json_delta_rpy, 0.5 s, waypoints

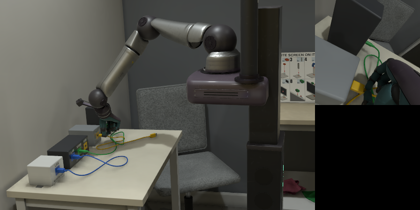R 595 -118 32, 11 0 -99, -2 -100 0, 0, tips 16 38 107, 19 52 108, 7 45 63, -10 43 56, -22 41 51. Base. Camera -227 1430 615, 34 -91 -25, -94 -34 -5

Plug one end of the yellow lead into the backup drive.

{"arm": {"position": {"x": 5.1, "y": 1.2, "z": 0.3}, "rotation": {"roll": 0.1, "pitch": -0.2, "yaw": 0.0}, "grip": 0.01, "thumb": {"thumb_x": 4.9, "thumb_y": 21.2, "thumb_z": -15.0}, "index": {"index_x": 5.0, "index_y": -18.9, "index_z": -14.9}, "middle": {"middle_x": 0.0, "middle_y": 0.0, "middle_z": 0.8}, "ring": {"ring_x": 0.2, "ring_y": -0.2, "ring_z": 0.4}, "little": {"little_x": -0.2, "little_y": -0.1, "little_z": 0.8}}, "base": {"forward": 0.1, "left": 0.0, "turn_left": 0.0}}
